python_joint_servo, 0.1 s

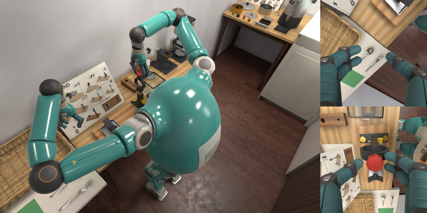R joints 117 52 -68 121 116 -92 -85, 313 -49 320, 0 0 -100, -100 -2 0, 38, tips 0 -28 146, 12 27 146, -12 27 146. L joints -8 103 43 123 -66 100 -102, 295 383 303, 1 0 -100, -79 -61 0, 44, tips 0 31 146, 12 -30 147, -12 -30 147. Torso joints 468. Base. Camera -299 487 1059, 40 -48 -79, -73 -68 4
right.servo_j([2.037, 0.907, -1.188, 2.106, 2.023, -1.600, -1.486])
right.gripper.move(0.038)
right.move_thumb(0.000, -0.028, 0.146)
right.move_index(0.012, 0.027, 0.146)
right.move_middle(-0.012, 0.027, 0.146)
left.servo_j([-0.137, 1.805, 0.744, 2.153, -1.155, 1.751, -1.779])
left.gripper.move(0.044)
left.move_thumb(0.000, 0.031, 0.146)
left.move_index(0.012, -0.030, 0.147)
left.move_middle(-0.012, -0.030, 0.147)
torso.move(0.468)
base.move(0.000, 0.000, 0.000)

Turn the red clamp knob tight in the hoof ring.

right.servo_j([1.982, 0.875, -1.122, 2.104, 1.993, -1.654, -1.968])
right.move_thumb(0.000, -0.029, 0.146)
right.move_middle(-0.012, 0.028, 0.146)
left.servo_j([-0.140, 1.808, 0.740, 2.153, -1.156, 1.747, -1.780])
